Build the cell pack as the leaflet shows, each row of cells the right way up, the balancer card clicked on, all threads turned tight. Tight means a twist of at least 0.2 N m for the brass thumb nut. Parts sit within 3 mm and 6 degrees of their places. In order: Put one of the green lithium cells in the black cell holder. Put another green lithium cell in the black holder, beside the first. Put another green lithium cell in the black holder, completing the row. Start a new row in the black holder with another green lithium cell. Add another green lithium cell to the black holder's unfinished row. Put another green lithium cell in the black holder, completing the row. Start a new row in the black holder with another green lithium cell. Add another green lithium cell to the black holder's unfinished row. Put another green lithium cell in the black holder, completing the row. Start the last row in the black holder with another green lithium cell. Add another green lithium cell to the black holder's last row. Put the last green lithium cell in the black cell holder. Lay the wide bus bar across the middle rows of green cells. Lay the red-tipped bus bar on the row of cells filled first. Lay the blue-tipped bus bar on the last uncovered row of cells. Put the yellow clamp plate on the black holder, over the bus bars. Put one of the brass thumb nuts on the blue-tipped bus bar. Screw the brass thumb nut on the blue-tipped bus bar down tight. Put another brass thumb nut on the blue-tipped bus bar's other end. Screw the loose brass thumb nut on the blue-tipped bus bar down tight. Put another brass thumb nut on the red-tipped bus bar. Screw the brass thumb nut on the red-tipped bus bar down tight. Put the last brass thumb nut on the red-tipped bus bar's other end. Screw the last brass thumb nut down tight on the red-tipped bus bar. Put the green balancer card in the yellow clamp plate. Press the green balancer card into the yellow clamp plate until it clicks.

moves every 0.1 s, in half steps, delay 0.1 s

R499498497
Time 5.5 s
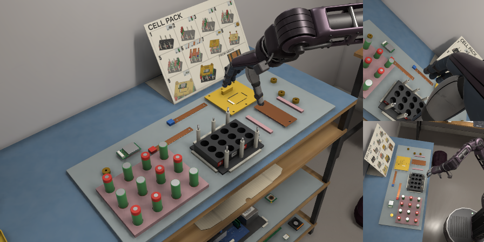C540 R529628417500600500435500576080t513490603i518589604m503590605r489590602l476588586e612587400

hold
Ri501500500r500491501l500498501
Rm501500500r500464495l502480506
Ri502500500m502500500r502446473l505455497
Rr502455456l506448474
Rl504466460
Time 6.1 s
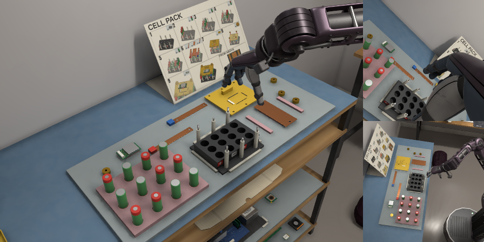C540 R529628417500600500435500576080t513490603i519589604m505590605r490544589l479555590e612587400

Rr501496480l502488467
Rl500499487
Rr500501496l500500496
R498502495r500501496l500501498
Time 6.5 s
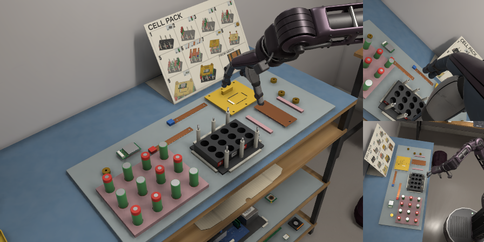C540 R529628417500600500435500576080t513489603i520589604m505590605r492533559l482532552e612587400

R492510489495498502500l500501498
R483524477484496505500r500500499
R472538464473494508500e487518511
R460554448460494510500e481522515
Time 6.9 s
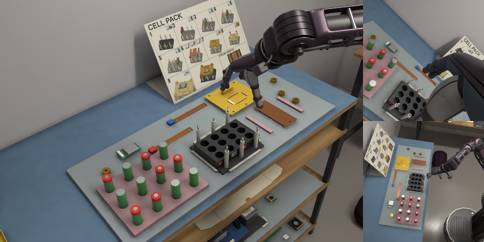C540 R526631414498600493434504575080t513489603i520589604m505590605r492534556l482533550e611589401

R450562434448494515500e474530518
R440566417437496520500e471542523
R433560406425502525500e468554526
R426548403414512528500e463560526
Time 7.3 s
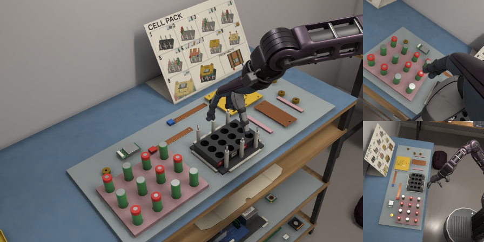C540 R516643400489590458430522568080t513489603i520589604m505590605r492534556l482533550e605596405

R416530399401524528500e462566525
R408506409391538525500e455570521
R397482421379550521500e450576516
R387462443364562515500e445576509
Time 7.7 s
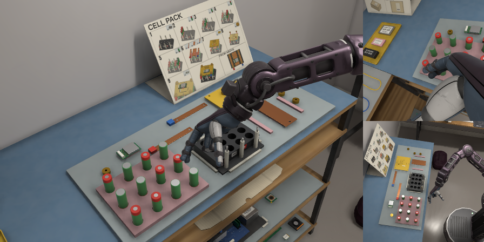C540 R499646381465543417435552555080t513489603i520589604m505590605r492534556l482533550e596609409

R382446465351570506500
R383442493338574492500
R388448514322574480500
R396470532309570474500
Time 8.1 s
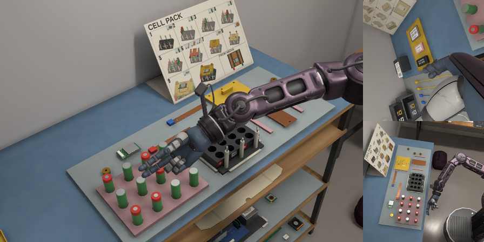C540 R475634376427465441451587507080t513489603i520589604m505590605r492534556l482533550e583623407

R408504539300564466500
R424544536296560460500
R438580521291556452500
R455608498298552449500e443574453
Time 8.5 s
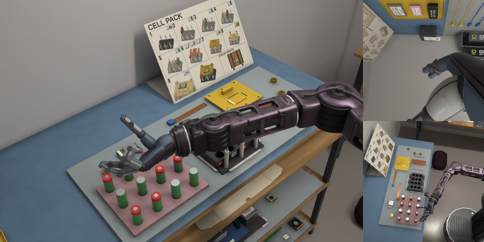C540 R459634386411461524456559432080t513489603i520589604m505590605r492534556l482533550e574633402

R473622474310550444500e451566453
R492624457329546439500e459554455
R507608449356540438500e468532462
R517588452388534439500e472510469
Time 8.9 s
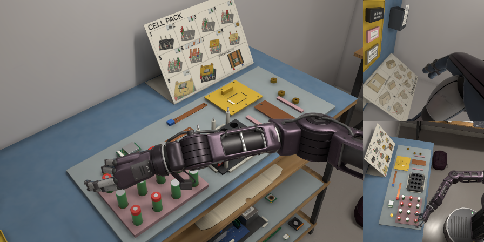C540 R454663383434561543431472433080t513489603i520589604m505590605r492534556l482533550e563647392

R526566464417528439500e474486477
R533542481442522443500e481472485
R535522499461516449500e488464489
R535506515476510457500e490456493
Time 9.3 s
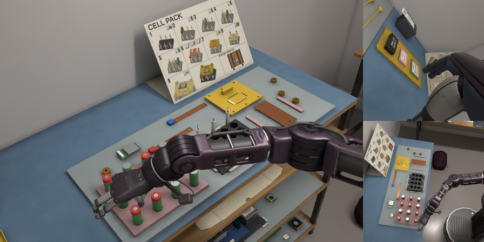C540 R460676376471595509410476464080t513489603i520589604m505590605r492534556l482533550e559643389

R533490523487506466500e491452495
R530482528494506474500e496454500
R526478528495504479500
R522478526497502485500
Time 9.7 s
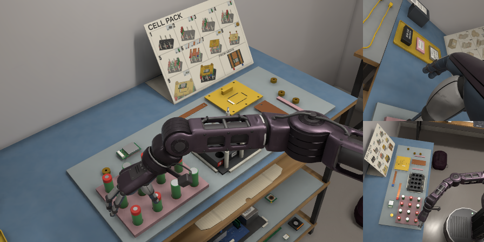C540 R467675380493600501405494470080t513489603i520589604m505590605r492534556l482533550e558635388

R517480519500502488500e499470497
R510486510501502494500e500474500
R505492503
hold
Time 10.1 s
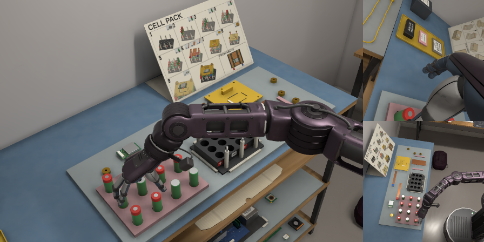C540 R470672384500600500404500471080t513489603i520589604m505590605r492534556l482533550e558630388

hold
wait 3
R502498496
hold
R502498496
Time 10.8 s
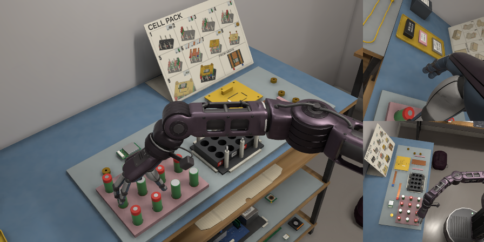C540 R470671384500600500404500471080t513489603i520589604m505590605r492534556l482533550e558630388

hold
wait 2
B504500500
B515499500
B529499500
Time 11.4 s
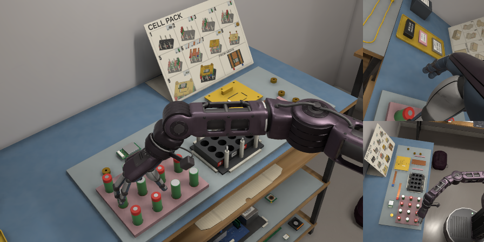C540 R470671384500600500404500471080t513489603i520589604m505590605r492534556l482533550e558630389

B541499500
B551498500
B556498500
B560498500
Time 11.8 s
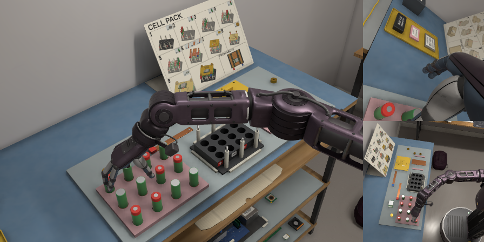C540 R459671398500600500404500471080t513489603i520589604m505590605r492534556l482533550e545630405

B558498500
B551498500
B542498500
R504496493500500500500 B531499500
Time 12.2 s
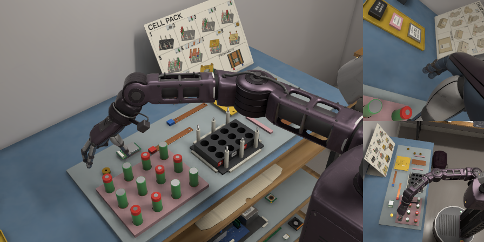C540 R444672416500600500404500471080t513489603i520589604m505590605r492534556l482533550e532630422

B518499500
hold
hold
hold
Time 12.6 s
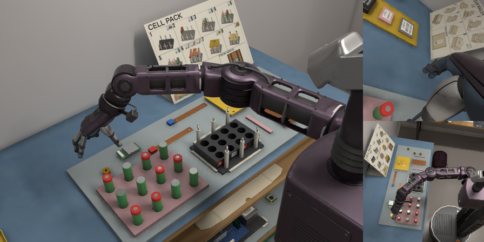C540 R441672421500600500404500471080t513489603i520589604m505590605r492534556l482533550e529630426

hold
hold
hold
hold
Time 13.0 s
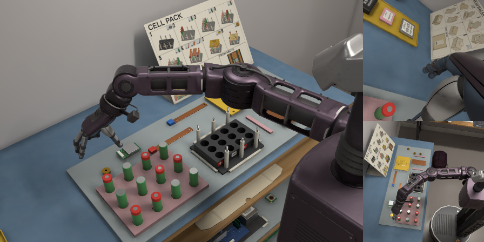C540 R441672421500600500404500471080t513489603i520589604m505590605r492534556l482533550e529631425

hold
hold
hold
R501518498t500505501i500493501m500494500
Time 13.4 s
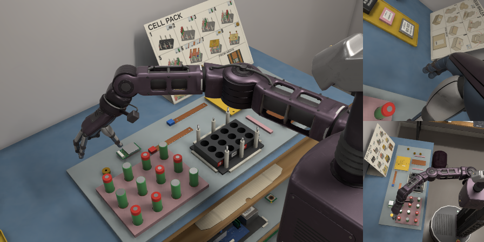C540 R441671421500600500404500471080t513489603i520589604m505590605r492534556l482533550e529630425

R499540497t500512501i500485501m500488500
R499570497t500512501m500488500
R499588497t500513500i500489500m500488500
R499596497t500512500i500489500m500488500
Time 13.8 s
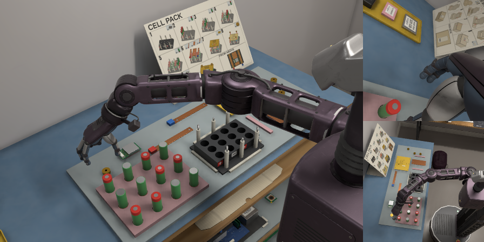C540 R441683421500600500404500471060t513502605i520574605m505577605r492534556l482533550e529637425

R501586498t500512500i500488500m500488500
R499566497t500503500i500498500m500495500
R501546498t501514498i500495499m500495499r500500499l501500499
R500524496t500503500i500498500m500495500r500500499l501500500
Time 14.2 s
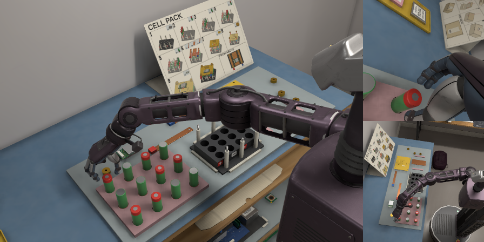C540 R440697421500600500404500471041t513513604i520566605m505567605r492534556l482533550e528646423

Rt500503500r500501500
R501500498t500511498i499493499m500493499r500500499l500500499
Rt502529490i499484496m500486495r500500498l500500498
Rt500499500i500501500m500501500r500499500l499500500
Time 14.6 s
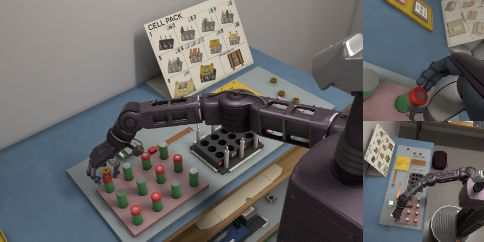C540 R441698421500600500404500471026t513521604i519559605m505560605r492534555l482533550e528647423

Rt500491502r500500501l500500501
Rt500495502i500502501m500502502
Rt500506500i500496500m500496500r500501500l501500500
Rt501514497i500492499m500492498r500500497l501500498
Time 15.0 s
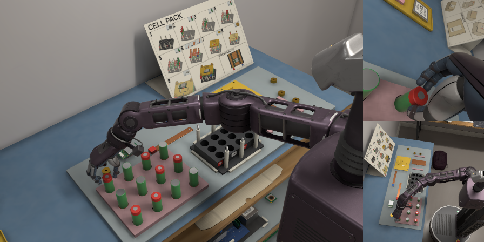C540 R441698421500600500404500471027t513520604i520560605m505560605r492534555l482533550e528647423

Rt500505500i500491500m500491500r500500501l501500500
Rt499500500i500498500m500499500r500500501l500500501
Rt500506499i499498499m500498499r500500501l500500501
Rt501515496i499498499m500497498r500500497l500500498
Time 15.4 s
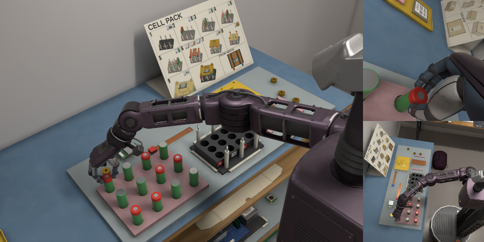C540 R441698421500600500404500471022t512522605i520556605m505556605r492534555l482533550e528646423

Rt502516495i499496498m500495497r500500497
R501496498i499493499m500493498
R501482498i499492498r500500498l501500498
R501460498r500500498e504472509
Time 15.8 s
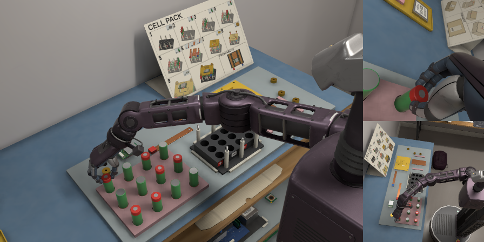C540 R441697421500600500404500471019t513525604i520557605m505557605r492534552l483533547e528646423

R506432501500498500500r500500498l500500498e507452517
R516412504500496500500e515448526
R541412518500494500500t501513496r500500498l500500498e539448549
R566422534500494500500e562456566
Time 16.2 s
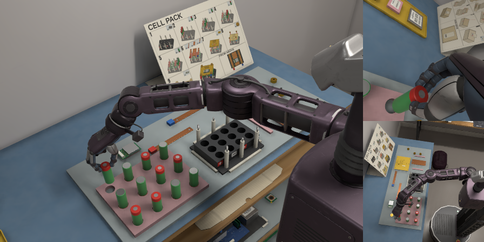C540 R442685422500600500405500470019t513525604i520557605m506557605r492534550l482533546e529639426

R591446547500492500500
R603464554500492500500r500501498l500501499
R609486555498490499500
R609496555499490497500
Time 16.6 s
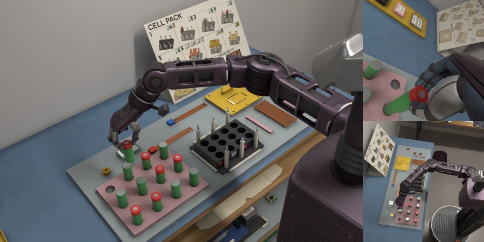C540 R462675432499600500407499464019t513525604i520557605m506557605r492534548l482534544e549633443

R609502555499490497500e601506548
R609504555501490498500r499501499l500501499e603504540
R609504555500490500500e601506532
R609508555498490499500e597514523
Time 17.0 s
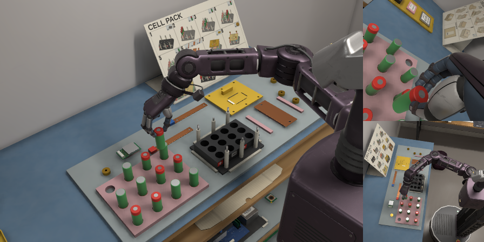C540 R483676443499600501409500458019t513525604i520557605m506557605r492535547l482535543e569634451

R608512557498490499500e596516516
R605520555499492497500e588516509
R593534546501494498500e578522504
R579544539501494498500e566524500
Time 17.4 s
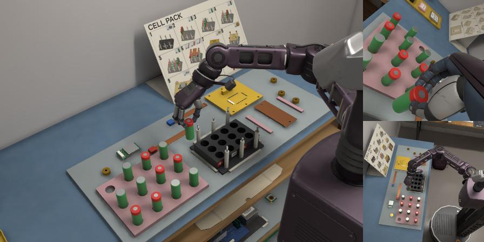C540 R503679454500600500411500454019t513525604i520557605m506557605r491535547l482535543e587637453

R551548523e539520499
R526542512
R507524504500498500500
hold
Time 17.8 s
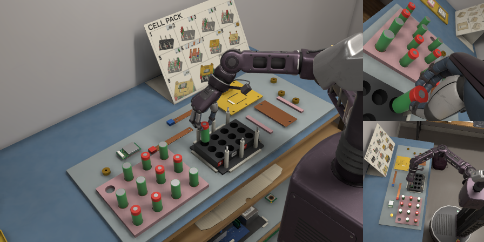C540 R510688458500600500412500452019t513525604i520557605m506557605r491535547l482535543e593641453

hold
R500498496
hold
R500500496499502502500
R499502493499502506500
R499506493499502506500
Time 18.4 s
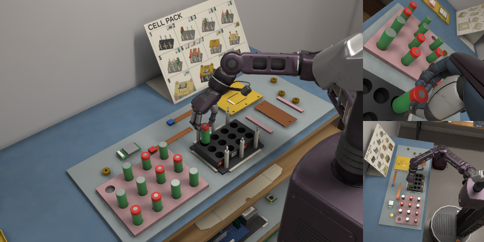C540 R510688458499600500412500452019t513525604i520557605m506557605r491535547l482535543e593641453

R499508493
R500510496499500502500
R499512497
R501512498
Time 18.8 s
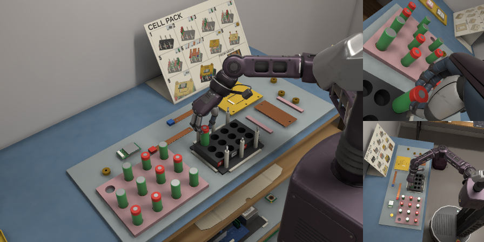C540 R510690457497600499412497452019t513525604i520557605m506557605r491535547l482535543e594643453

R499512497
R499510497
R499510497
R502512496
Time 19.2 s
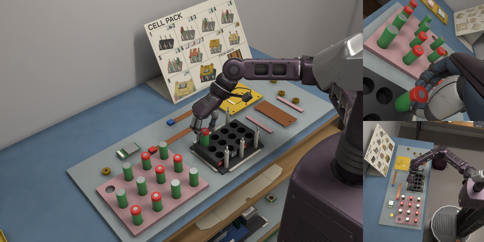C540 R510693457496600499412496452019t513525604i520557605m506557605r491535547l482535543e594644453

R502512496
R499512497t502513496m499492497r500501500
R499510497
R499510497
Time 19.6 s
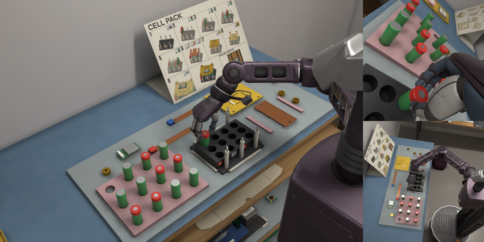C540 R510695457496600499412496452019t513525604i520557605m505557605r491535547l482535543e594645452

R499508497
R499506497
hold
hold
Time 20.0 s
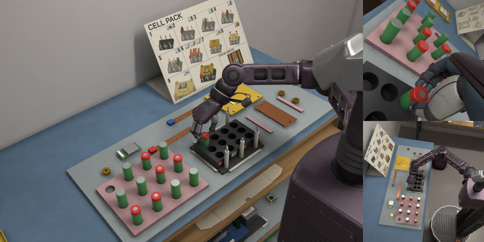C540 R510696457496600499412496452019t514525604i520557605m505556605r491536547l482535543e594646452

R499498497
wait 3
R499500497t500509498i499495499m500495499
Rt500503500i500499500m500499500
Rt500499500i500501500m500501500
Rt500497500i500503500m500503500
Rt500496500i500505500m500505500
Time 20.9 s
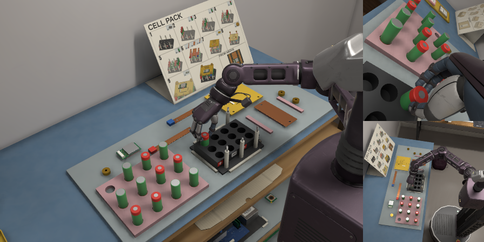C540 R510696457496600499412496452021t513523604i520557605m504557605r491536547l482535543e593646452

hold
Rt500497500i500502500m500502500r500500501l500500501
Rt500497500m500501500r500500503l500499503
Rr500499503
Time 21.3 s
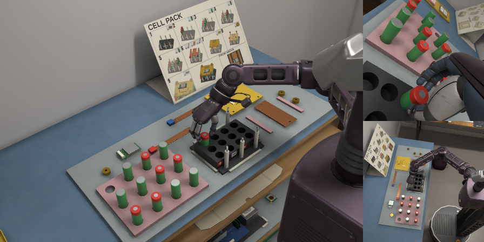C540 R510697457496600499412496452030t513519604i520562605m505561605r491536548l482535543e593646452

Rm501501500r500498505l501498504
R499494497t500499500r500499504l500500503
R499480497r500500503
R498464492r500500502l500500501
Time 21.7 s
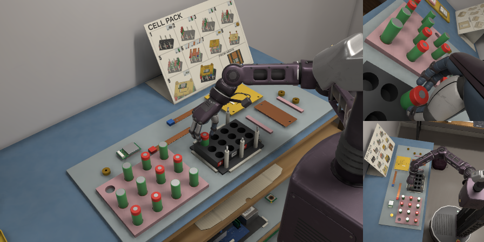C540 R510696457496600499412496452032t513517604i520562605m505562605r492534553l482533548e594646452

R486448476500502500500r500500502l500500501
R469442456501502498500
R450452429501504498500r500500501l500500501
R436470413501504498500e451478503
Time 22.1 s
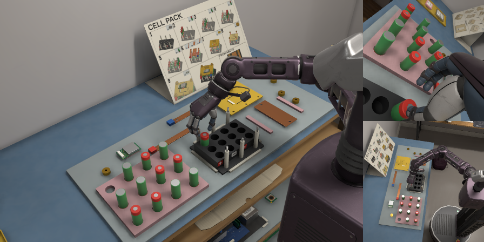C540 R506687452497600499412497453032t513517604i520562605m505562605r492534555l481534549e590641453

R429488404501506498500l501500501e443480501
R428496402500506500500
R428502402500506500500
R430504403500506500500l500499500
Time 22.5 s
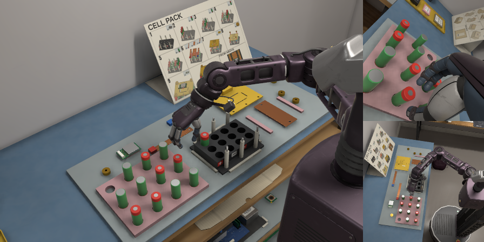C540 R493684434498600500410498457032t513517604i520562605m506562605r492534555l482533550e578639453

R428508402501506498500
R428508402501506498500
R428508402501506498500e410494469
R430510403500506500500e411496463
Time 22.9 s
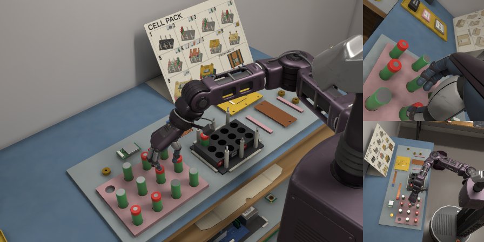C540 R479686415499600500408500460032t513517604i520562605m506562605r492534555l482533550e560638448

R432518404500506500500e409502455
R436528408500506500500e415512451
R448538428
R463544450500502500500
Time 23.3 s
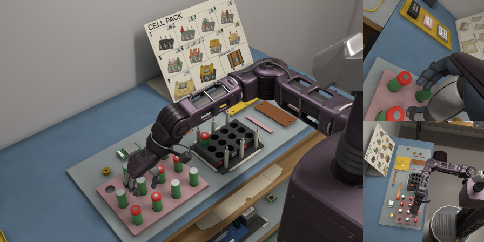C540 R466690398500600500407500464032t513517604i520562605m506562605r492534555l482533550e543640439

R482544474
R495538488
R501522498
hold
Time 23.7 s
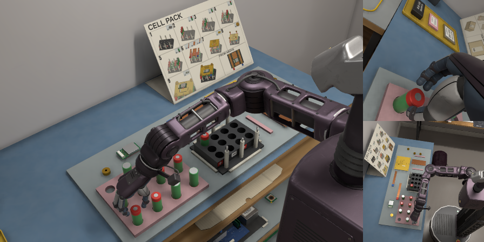C540 R462698393501600500407501464032t513517604i520562605m506562605r492534555l482533550e540644436

hold
hold
Rt500507500i500493500m500493500
Rt500512500i500488500m500488500
Ri500488500m500488500
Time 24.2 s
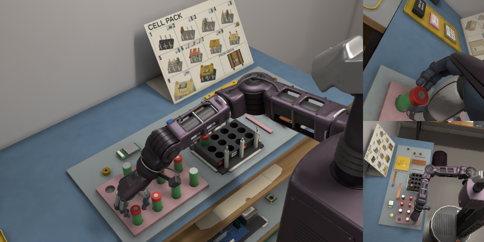C540 R463699393500600500407500464022t513522605i520557606m506557606r492534555l482533550e541645436

Rt500502499i500499499m500500499
Rt501508497i499499498m499499498r500500499l500501499
Rt501515495i499497498m499497497r500500498l501500498
R501496498i499494498m500495497
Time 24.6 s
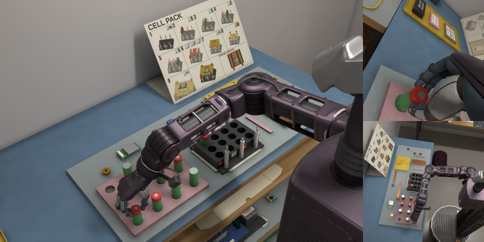C540 R463699393500600500407500464020t513524604i520557605m505556605r492534554l482533549e541645436

R502478496i499491498m500493497r500500498l501501498
R501456498r500500498l501500498
R504430502r500500498
R512412511t501513496m500493498r500500498l500500498
